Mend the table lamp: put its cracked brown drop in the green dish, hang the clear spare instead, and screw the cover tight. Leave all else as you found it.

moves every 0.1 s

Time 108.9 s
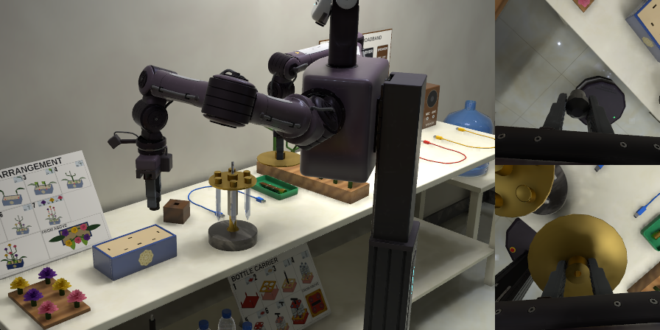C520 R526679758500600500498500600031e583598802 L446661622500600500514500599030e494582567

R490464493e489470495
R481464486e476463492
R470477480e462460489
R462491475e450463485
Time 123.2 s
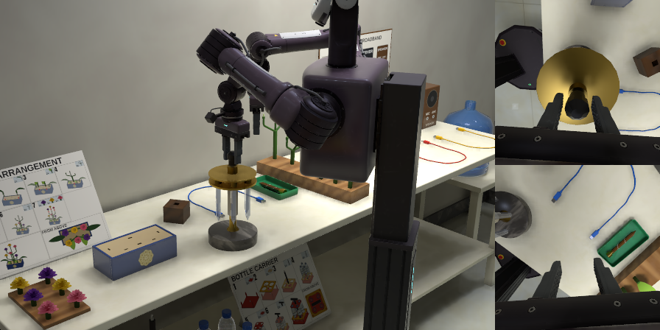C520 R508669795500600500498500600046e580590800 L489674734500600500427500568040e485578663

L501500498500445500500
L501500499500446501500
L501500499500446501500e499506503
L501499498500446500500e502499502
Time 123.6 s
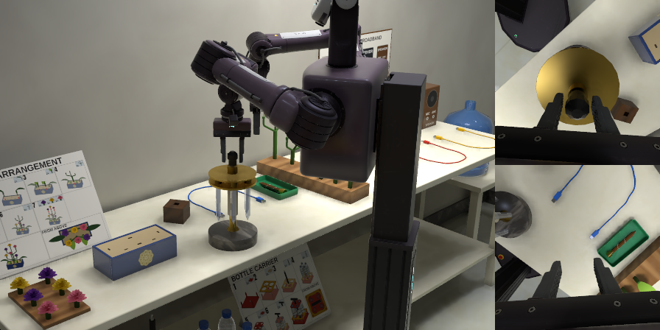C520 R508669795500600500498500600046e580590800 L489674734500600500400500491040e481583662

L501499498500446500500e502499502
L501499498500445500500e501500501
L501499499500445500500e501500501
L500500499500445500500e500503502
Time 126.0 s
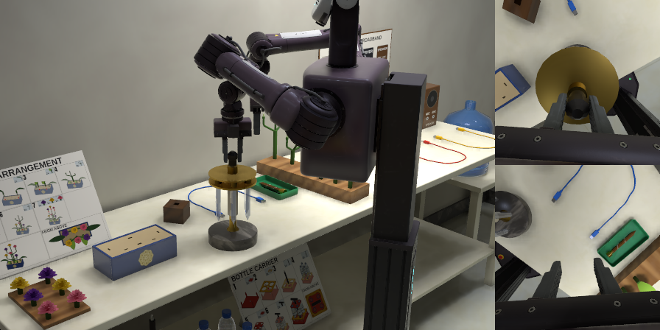C520 R508669795500600500498500600046e580590800 L490674734500600500600500500031e484579663

L501499498500555500500
L501499498500555500490
L501499498500554500500e513485503
L500499498500554500500
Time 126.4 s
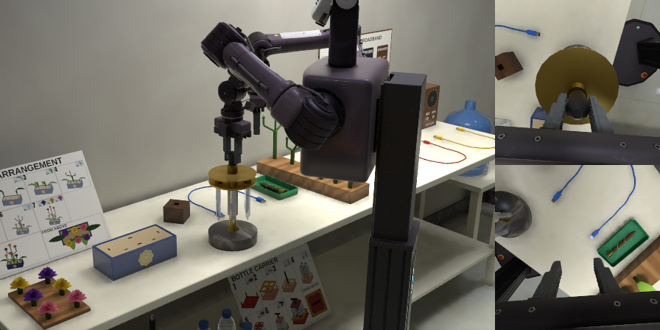C520 R508669795500600500498500600046e580590800 L490674734500600500575500434031e489572663

L500499498500555500500
L500499498500555500500e504498502
L500499498500554500500e500502502
L500499498500554500500e501501502
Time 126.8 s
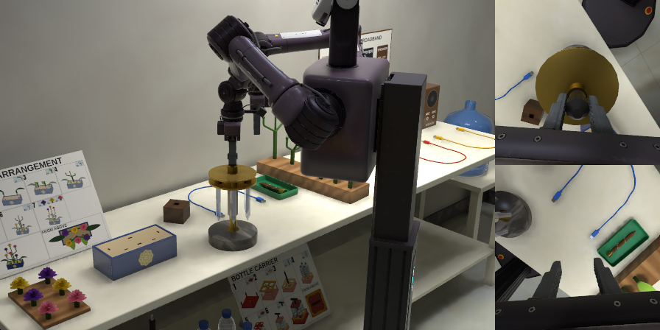C520 R508669795500600500498500600046e580590800 L490674734500600500491500400030e491569664

L500499498500555500500e502501502
L500499498500555500500e500503502
L500499498500554500500e500502502
L500499498500554500500e499503503
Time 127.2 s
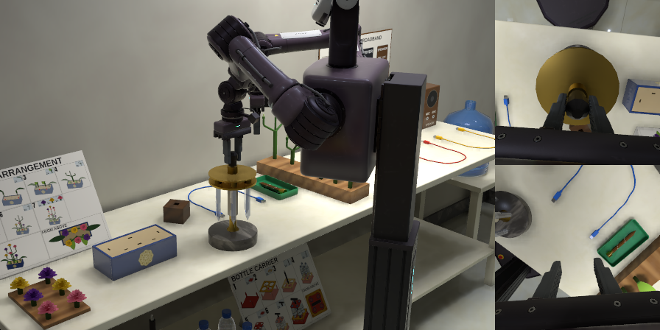C520 R508669795500600500498500600046e580590800 L490674734500600500420500439030e491569664

L500500498500555500500e501502503
L501500498500555500500e501502503
L501500498500555500500e501502503
L501500498500554500500e501502503
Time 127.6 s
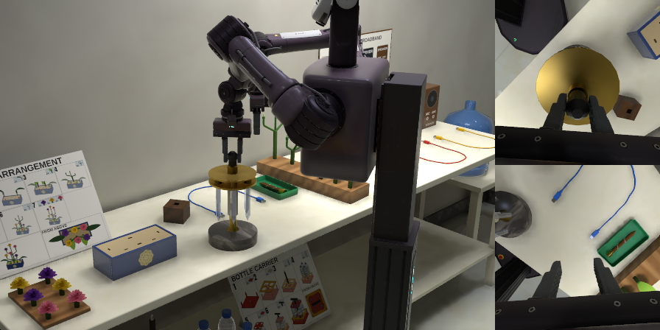C520 R508669795500600500498500600046e580590800 L490674734500600500400500508030e491570664

L501500498500554500500e501502503
L501500498500555500500e500503503
L501500498500555500500e501502503
L501500498500555500500e502501503
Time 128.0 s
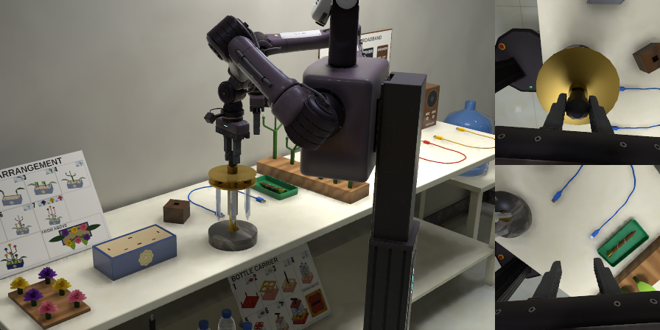C520 R508669795500600500498500600046e580590800 L489674734500600500447500585030e491569664

L501500498500555500500e501502503
L501500498500553500500e499504502
L501500498500543500500
L501499498500531500500e501502503
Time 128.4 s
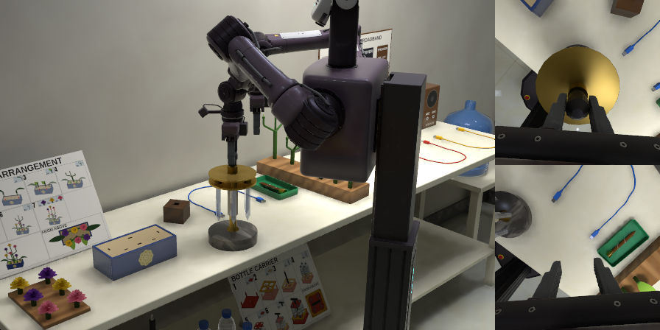C520 R508669795500600500498500600046e580590800 L489674734500600500519500598030e492569664

L501499498500517500500
hold
hold
L501499498500488500510
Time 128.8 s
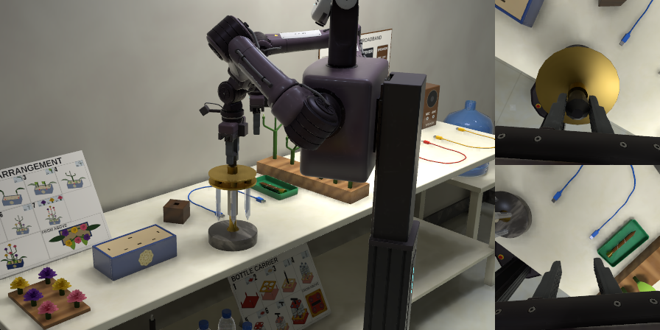C520 R508669795500600500498500600046e580590800 L489674734500600500534500594030e491569664

L501499498500475500500
L501499498500461500500
L501499498500450500500
L501499498500446500500
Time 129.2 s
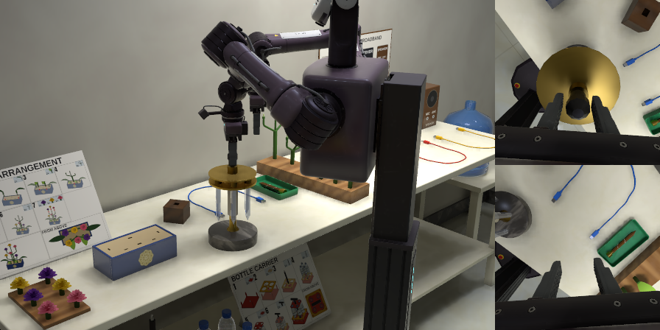C520 R508669795500600500498500600046e580590800 L490674734500600500480500598040e487574663

L500500499500446500500
L500500499500445500500
L501499499500445500500
L501499498500446500500
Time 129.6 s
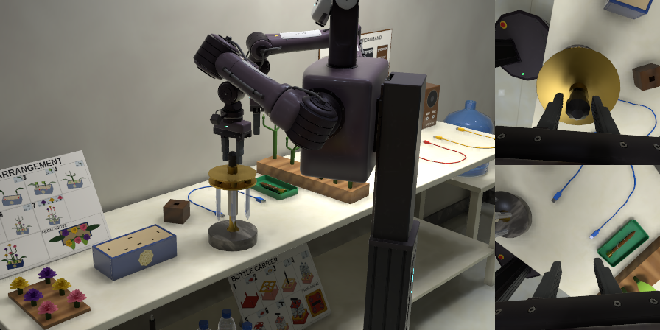C520 R508669795500600500498500600046e580590800 L490674734500600500414500551040e483581662

L501500498500446500500e497509502
L501500499500445500500e500504503
L501499499500445501500e501501502
L501499498500446500500e502499502
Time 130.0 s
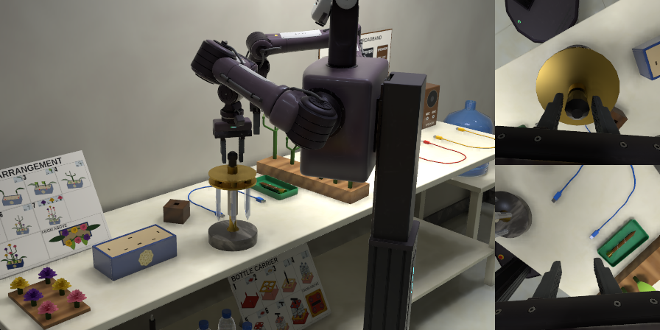C520 R508669795500600500498500600046e580590800 L490674734500600500404500471040e481583662

L501499498500446500500e502500502
L500499498500445500500e501501502
L500499499500445500500e501501503
L500500499500446500500e500503503
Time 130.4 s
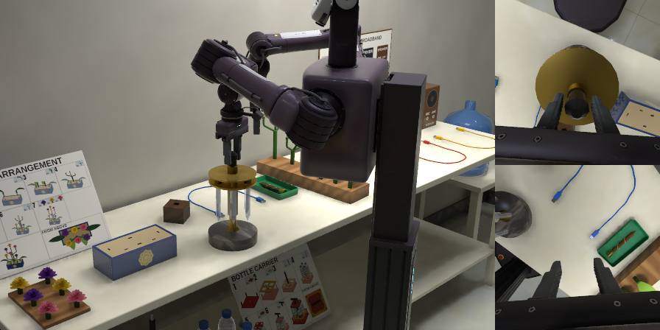C520 R508669795500600500498500600046e580590800 L489674734500600500457500410040e481583662

L501500498500446500500e501501502
L501499498500445500500e501502502
L501499498500445500500e501502502
L501499499500445500500e503498503
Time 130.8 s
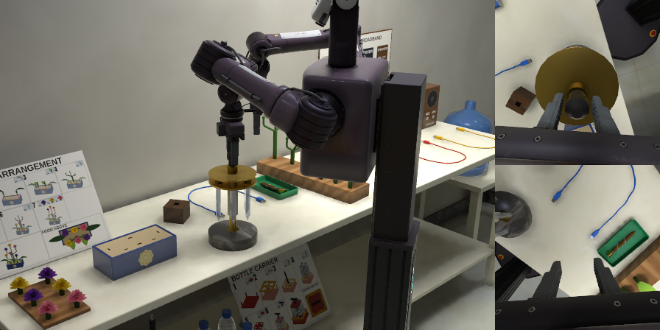C520 R508669795500600500498500600046e580590800 L490674734500600500538500407040e481583662

L501499499500446500500e502500503
L501499498500446500500e501502503
L500500498500445500500e501501502
L500499498500445500500e501502503
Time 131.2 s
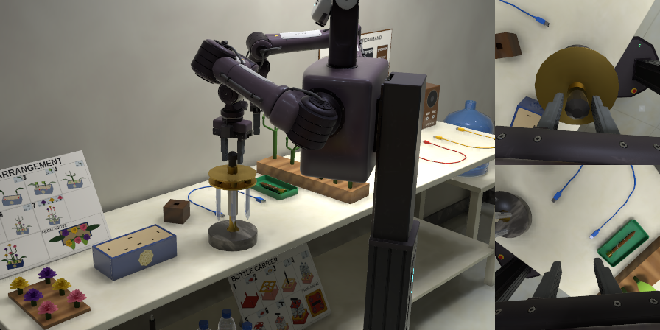C520 R508669795500600500498500600046e580590800 L489674734500600500594500465040e481583662

L501499498500445500500e501502503
L501499499500446500500e501502503
L501500499500448500500e501501502
L501500498500457500500
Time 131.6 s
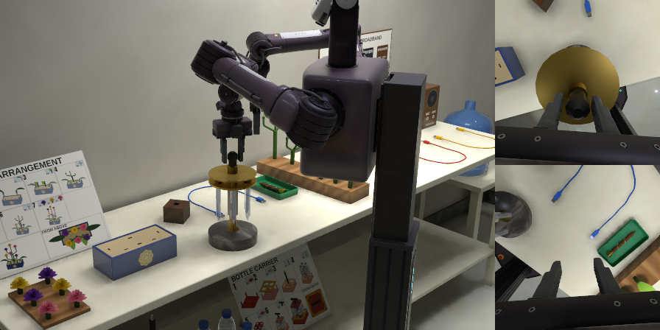C520 R508669795500600500498500600046e580590800 L489674734500600500590500544040e481583662

L501499498500471500483
L501499499500495500500
L500499499500518500500e504495502
L501499498500537500500
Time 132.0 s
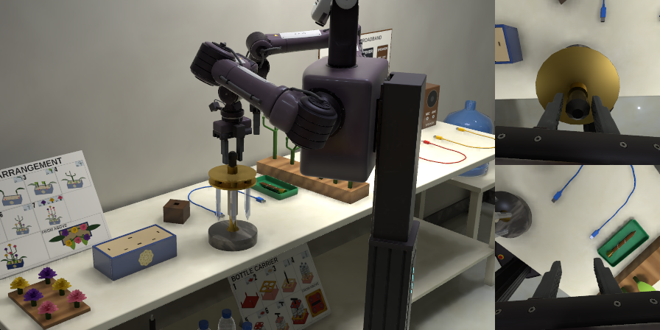C520 R508669795500600500498500600046e580590800 L489674734500600500584500554040e481584662

L502499498500549500500e509486502
L501500498500554500500
L501500498500555500500
L501500498500555500500e512485503
